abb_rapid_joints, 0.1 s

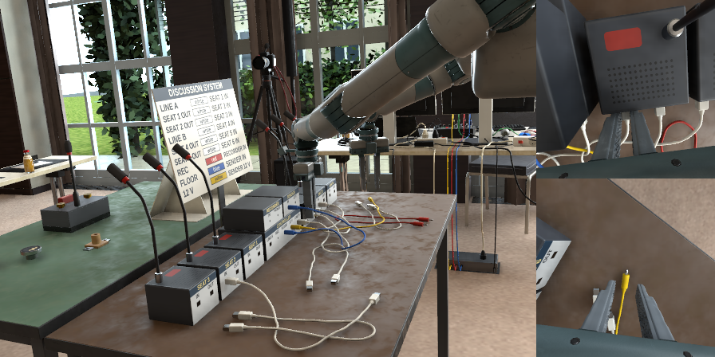R joints 37 65 -62 94 67 -70 92, 498 -495 56, 0 0 -100, -90 -44 0, 34. L joints 57 -18 -77 38 53 -79 56, 609 -182 44, -1 0 -100, 0 -100 0, 14. Torso joints 886. Base. Camera 46 1338 516, 41 -89 -21, -91 -40 -8
T_ROB_R: MoveAbsJ [36.6,64.7,-62.2,94.3,67.0,-70.3,92.1], vmax, fine, tool0;
T_ROB_R: g_MoveTo 34.4;
T_ROB_L: MoveAbsJ [56.7,-17.9,-77.2,38.3,52.6,-79.0,56.2], vmax, fine, tool0;
T_ROB_L: g_MoveTo 13.9;
Set_torso [886.2];
Set_base [0.0,0.0,0.0];

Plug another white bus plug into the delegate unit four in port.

T_ROB_R: MoveAbsJ [34.8,62.3,-62.9,90.6,65.3,-67.4,90.8], vmax, fine, tool0;
T_ROB_L: MoveAbsJ [56.9,-18.0,-77.4,37.8,52.0,-78.0,56.1], vmax, fine, tool0;
T_ROB_L: g_MoveTo 0.0;
Set_base [-0.2,0.0,0.0];
